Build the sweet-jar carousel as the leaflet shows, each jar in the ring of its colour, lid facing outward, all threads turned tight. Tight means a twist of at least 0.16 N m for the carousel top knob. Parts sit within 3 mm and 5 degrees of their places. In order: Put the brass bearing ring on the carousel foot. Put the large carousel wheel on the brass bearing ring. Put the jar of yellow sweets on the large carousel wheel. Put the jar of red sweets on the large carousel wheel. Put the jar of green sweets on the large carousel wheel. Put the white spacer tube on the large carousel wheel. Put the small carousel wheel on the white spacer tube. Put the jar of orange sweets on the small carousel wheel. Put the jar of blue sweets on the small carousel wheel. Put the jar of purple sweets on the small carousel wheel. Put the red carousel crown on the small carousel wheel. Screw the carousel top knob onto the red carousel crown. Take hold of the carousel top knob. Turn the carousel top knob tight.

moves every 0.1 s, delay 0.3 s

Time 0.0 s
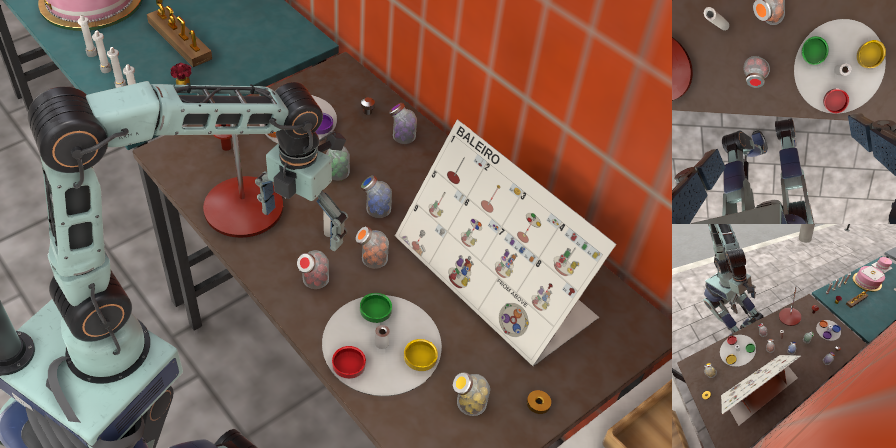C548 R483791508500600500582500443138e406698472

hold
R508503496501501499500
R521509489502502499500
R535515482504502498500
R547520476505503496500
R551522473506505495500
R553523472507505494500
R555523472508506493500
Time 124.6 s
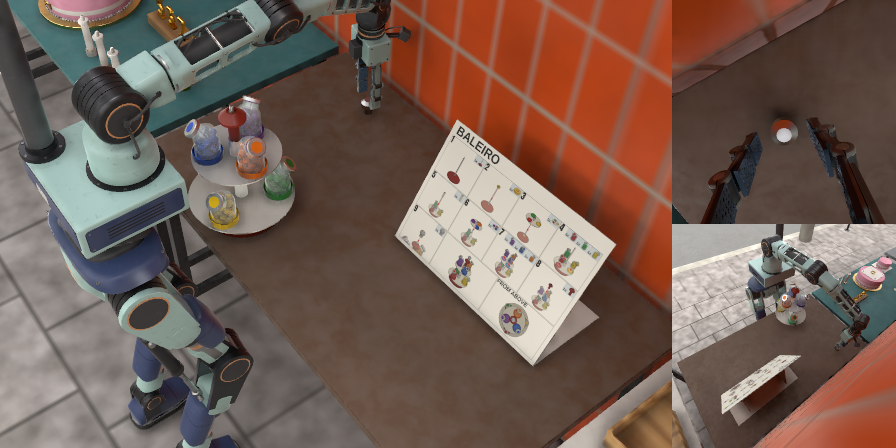C548 R519849666500600500542500409058e468746603

hold
R500500500500500500464
hold
R500500500
hold
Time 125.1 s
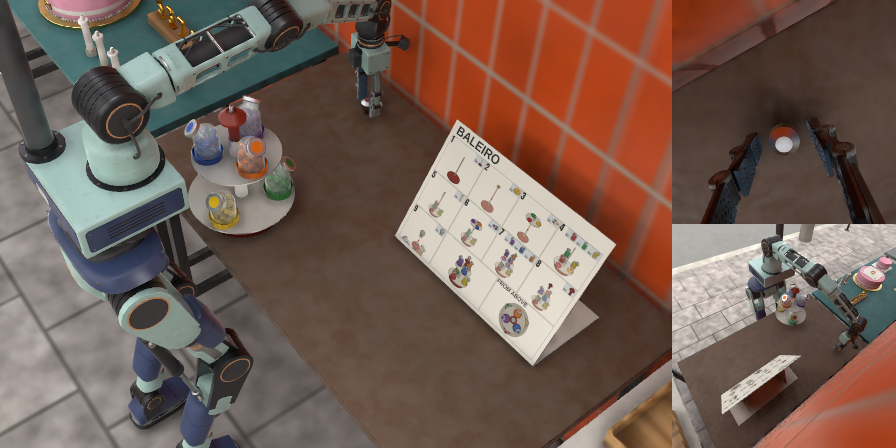C548 R519852666500600500542500409058e468748603

hold
hold
hold
hold
R500485500e503489495
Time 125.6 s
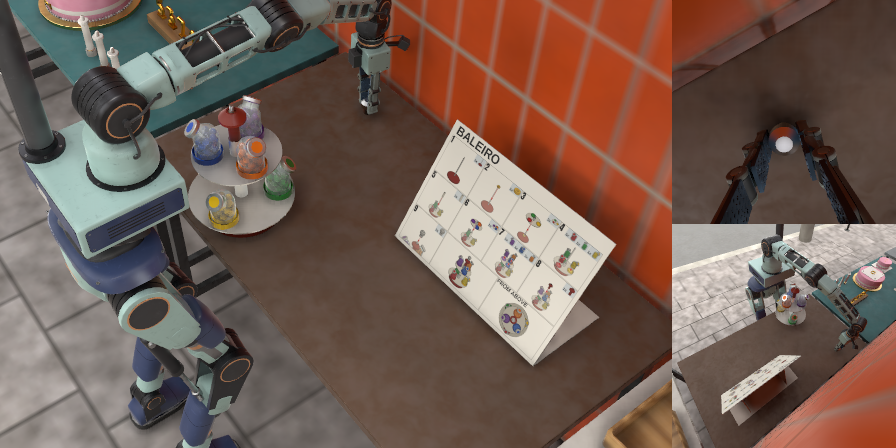C548 R519852666500600500542500409032e468748603

R499470500
R495462496
R488462491
R480456485
R474449480
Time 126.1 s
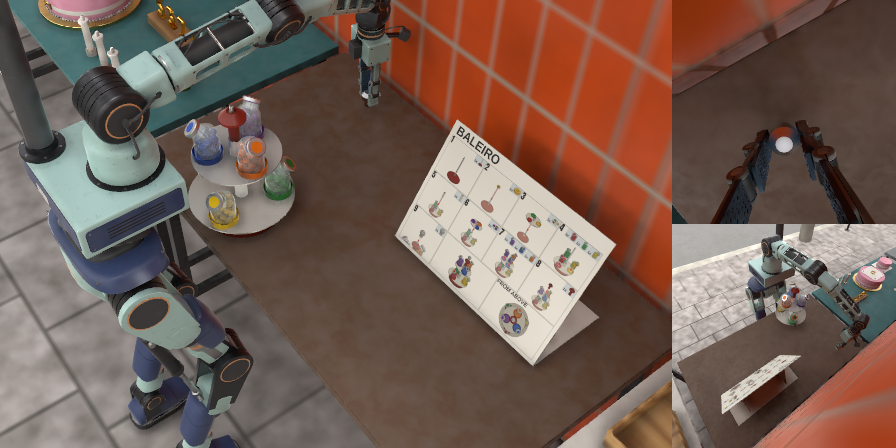C548 R518842665501600501542500409032e469738600

R470446477500499501500
R469448477
R469448476e481449473
R469447477e479454472
R468448476e475457473
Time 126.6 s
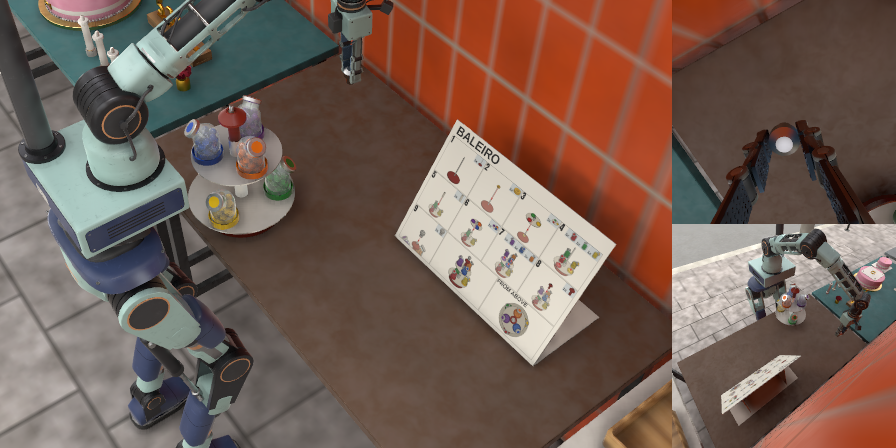C548 R505815655501600502542501409032e463705587

R468449476e471460474
R468449476e467463474
R468449476e465467474
R470453478e465472476
R472459479499500501500
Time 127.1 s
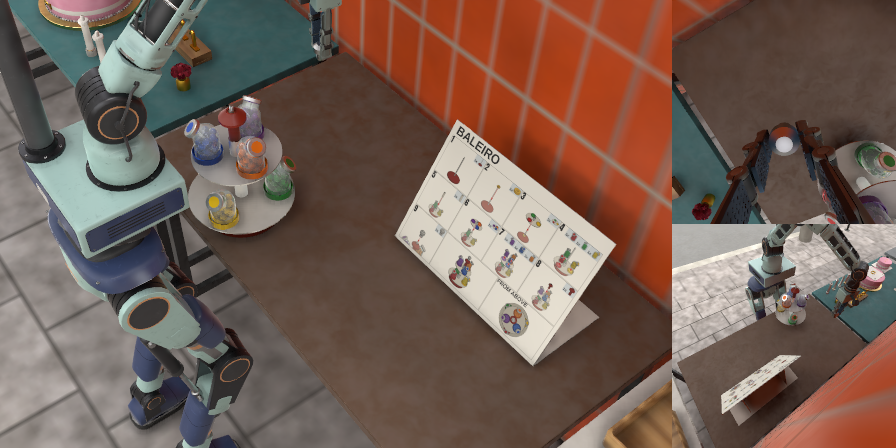C548 R489790643501600501542501409032e451684575

R478472484
R485486489
R493496495
hold
R500499501
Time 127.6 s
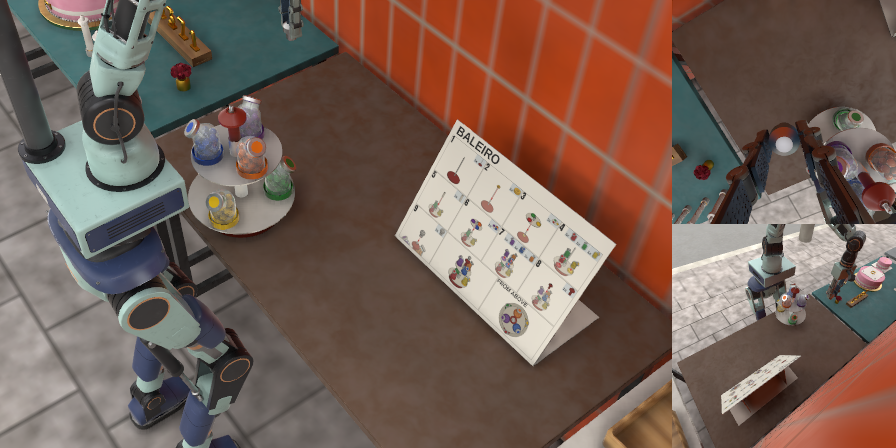C548 R474769632501600501542501409032e430668561

hold
hold
hold
B497499500
B488495500
B476490500
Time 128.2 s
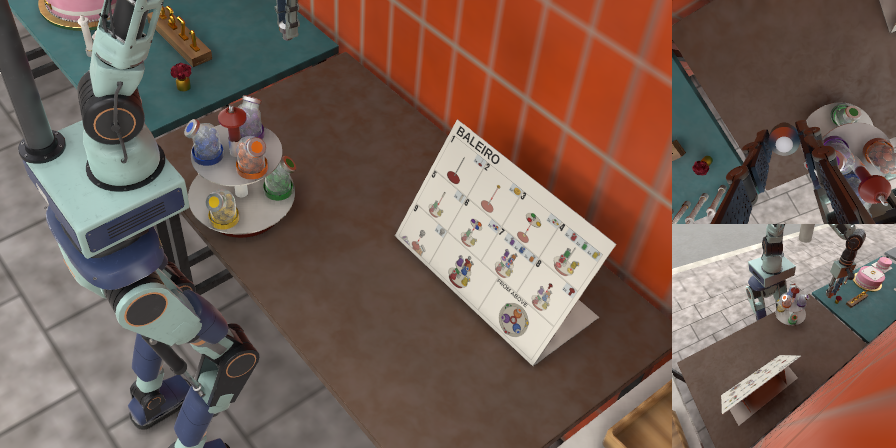C548 R473769631500600501542501409032e430668561

B463484500
B454480500
B448478500
B444477499
B444477499
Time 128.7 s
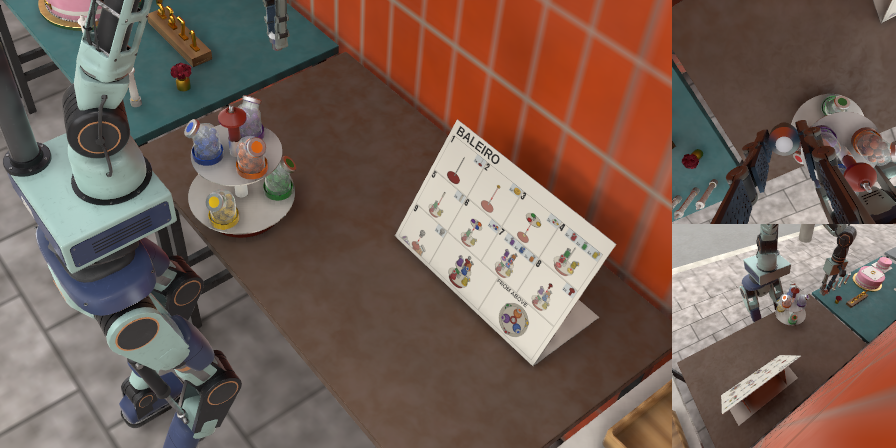C548 R465769618500600501542500409032e422668548

B448478500
B455481500
B464484500
B475489500
R501501501499500500500 B487495500
